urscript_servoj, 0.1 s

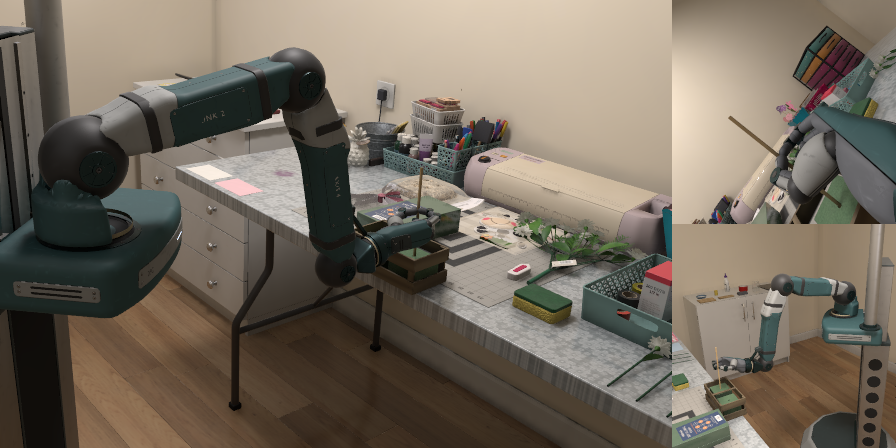R joints -41 70 100 -90 92, 538 458 155, 20 97 17, 97 -21 8, 0, tips 18 37 106, 19 52 108, 7 44 64. Torso joints 623. Camera 459 -925 655, -6 93 -37, 100 8 5
servoj([-0.7137, 1.2141, 1.7379, -1.5621, 1.6105])
rq_move(255)
set_thumb([0.018, 0.037, 0.106])
set_index([0.019, 0.052, 0.108])
set_middle([0.007, 0.044, 0.064])
set_torso([0.623])

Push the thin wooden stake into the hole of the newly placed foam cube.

servoj([-0.7151, 1.2214, 1.7309, -1.5489, 1.6140])
set_thumb([0.017, 0.039, 0.105])
set_index([0.020, 0.049, 0.105])
